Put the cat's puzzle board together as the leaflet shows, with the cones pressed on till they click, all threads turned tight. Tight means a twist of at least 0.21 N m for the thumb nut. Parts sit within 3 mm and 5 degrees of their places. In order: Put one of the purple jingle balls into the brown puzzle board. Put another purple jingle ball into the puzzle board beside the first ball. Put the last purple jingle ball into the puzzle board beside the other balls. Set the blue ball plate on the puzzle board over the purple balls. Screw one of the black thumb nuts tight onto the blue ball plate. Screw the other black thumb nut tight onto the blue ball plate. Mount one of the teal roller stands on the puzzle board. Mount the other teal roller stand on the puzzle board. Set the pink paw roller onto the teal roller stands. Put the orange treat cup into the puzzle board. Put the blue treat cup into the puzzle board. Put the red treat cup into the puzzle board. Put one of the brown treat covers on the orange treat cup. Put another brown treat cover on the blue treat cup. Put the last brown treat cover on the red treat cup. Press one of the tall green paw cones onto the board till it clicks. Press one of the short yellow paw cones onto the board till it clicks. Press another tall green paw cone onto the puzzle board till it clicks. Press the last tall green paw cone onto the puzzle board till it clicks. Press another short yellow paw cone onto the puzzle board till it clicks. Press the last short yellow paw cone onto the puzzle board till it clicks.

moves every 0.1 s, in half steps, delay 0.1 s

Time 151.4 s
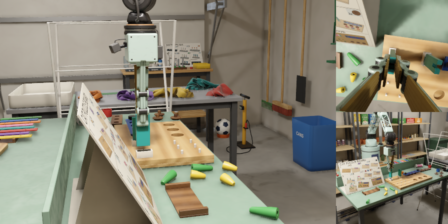C511 R478560529499600500481499598013e383408540

hold
hold
R500510500
R502518501
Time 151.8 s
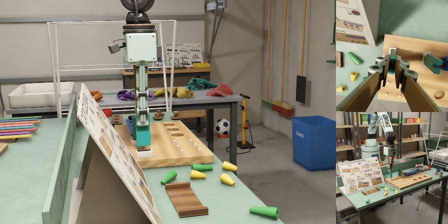C511 R478559529500600500481500598013e382407540

R502524501
R501524503
R500524500
R500524500
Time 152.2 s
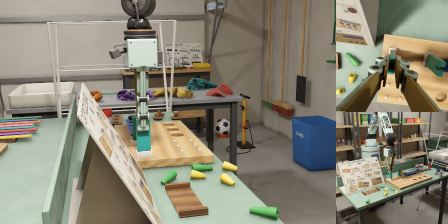C511 R478564529499600500481500598013e384410540

R500520500
R500516500
hold
R500502500
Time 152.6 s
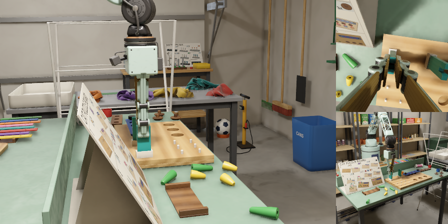C511 R479568529500600500481500598013e385412540

hold
hold
R500502500500498500510
hold
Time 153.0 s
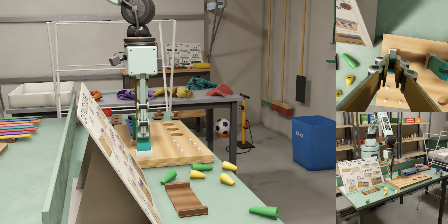C511 R478568529500600500481500598013e385412540

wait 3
R500500500
hold
hold
R500484500
R499468502502502501540
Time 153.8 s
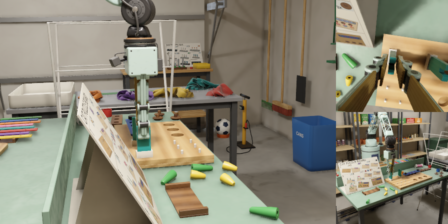C511 R478569529500600500480500598023e385412540

R494450515501502503540
R484448532500502504540
R471458564500504506540
R459472587501506509540
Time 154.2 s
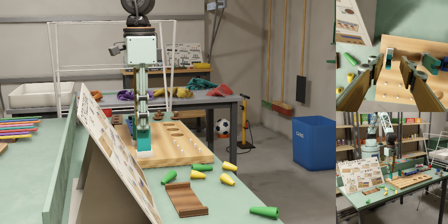C511 R477560533499600501481499598050e382407542

R454488600500506511540
R454490600500506511540
R451490601502508512531
R452494604504508512500
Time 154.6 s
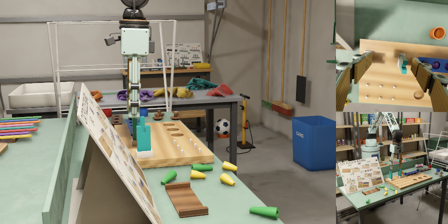C511 R469555552494600500485499599108e379401553

R452496604503508514500
R453496602504508512500
R453500602504508512500
R453500602502506512500
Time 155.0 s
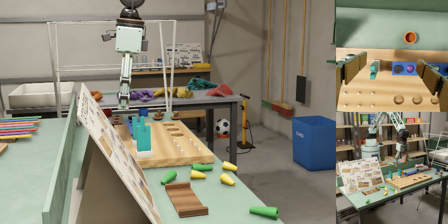C511 R459554574487599502492497600124e377399565

R453502602501506513500
R453500602502508512500
R453500602504508512500
R452500604504508512500
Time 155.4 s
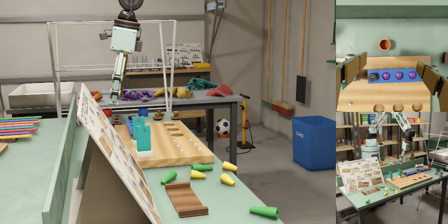C511 R450554596480598502497497600124e375399578

R453502602502506512500
R453502602502506512500
R453500602502508512500
R453502602504508512500
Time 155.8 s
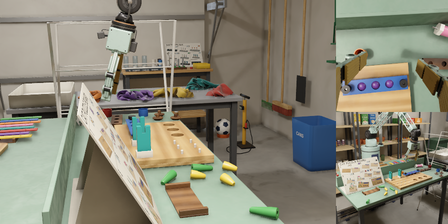C511 R441554617474596503502497600124e373400590

R453504602504508512500
R454508600502508512500
R454516600502508512500
R454522600502508512500
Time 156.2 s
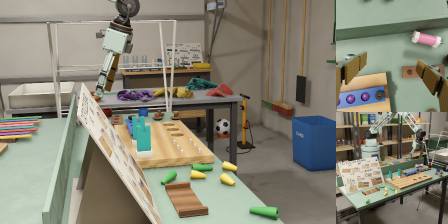C511 R432555639467594505508498600124e372403602

R456528599502508512500
R456536594502506512500
R456544590502506512500
R461546577502506510500
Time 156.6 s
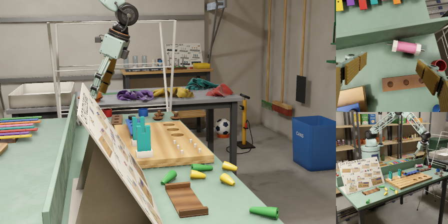C511 R422560660460592505513500599124e372411615

R470542550
R478534521504504502500
R490520504
hold
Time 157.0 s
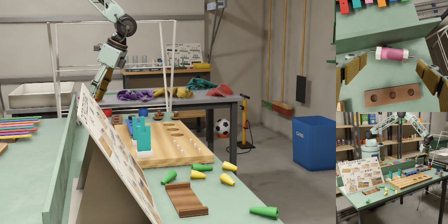C511 R416569671456590506516501599124e372418623

hold
hold
R496508500500500500493
R489520500
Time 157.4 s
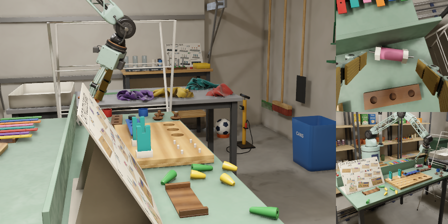C511 R416569671456590507517500599124e372418623

R480536500500498500500
R476546501
R476550501501500498500
R478546502
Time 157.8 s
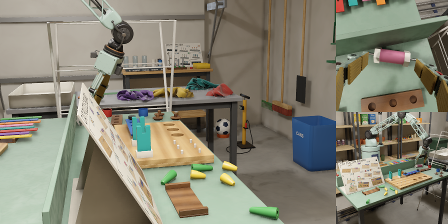C511 R412576672456590507516500599117e373420624

R484534502
R488524502
R493512501
R497504501
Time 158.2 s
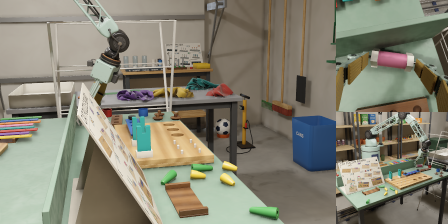C511 R408584672457590507516500599117e373423626

hold
R500500500500500500460
R500500500500500500460
R500500500500500500460
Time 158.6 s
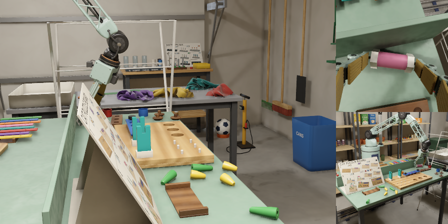C511 R408585672457590507516500599115e373423626

R500500500500500500460
R500500500500500500490
R500500500500500500490
R500500500500500500490
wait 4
R503492499
R507484494500506500500
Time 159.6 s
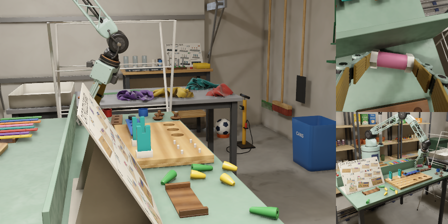C511 R408585672457590507516500599103e373423626

R525484482500522500500
R540492471500536500500
R540502471502534501500
R526506480502526501500
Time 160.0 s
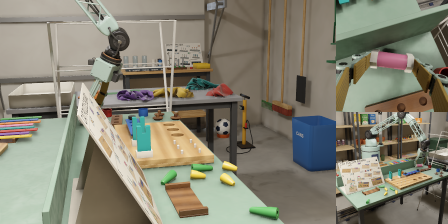C511 R413582669459590512530501596103e375421621

R512510492
R505510498501504498500
R502508501
hold
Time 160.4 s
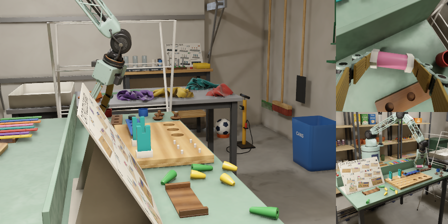C511 R416584666460590518541499591103e377421617

hold
R500500500500500500514
hold
hold
hold
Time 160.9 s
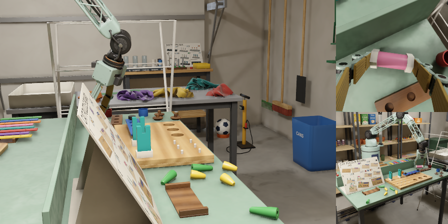C511 R416584666460590519541499591103e377422617

hold
hold
hold
hold
R506484496
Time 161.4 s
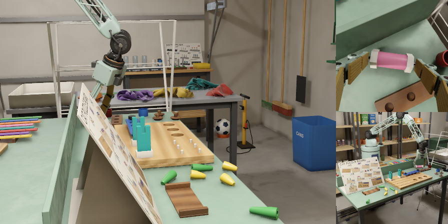C511 R416584666460590519541499591117e377422617

R511470494501496498460
R511462494506480492460
R504470500510462482460
R497476501513444475460
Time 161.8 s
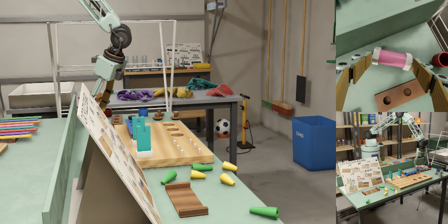C511 R418579665462591518532495595097e376418615

R494478504514434471470
R492482503512430470500
R491482505510430472500
R490480504507428473500
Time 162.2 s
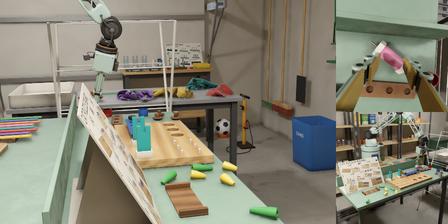C511 R417575666475596512482483597060e368408618

R490480504505428474500
R492480503500428474500
R492482503497428475500
R492488503496430479500
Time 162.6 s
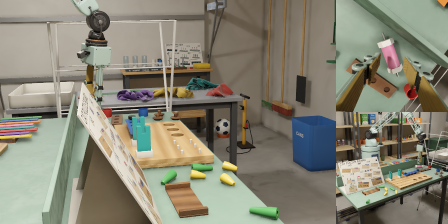C511 R415570667489599505433488573060e359399622

R493496501495434481500
R495510502495456487500
R495520502496482494500
R499520502
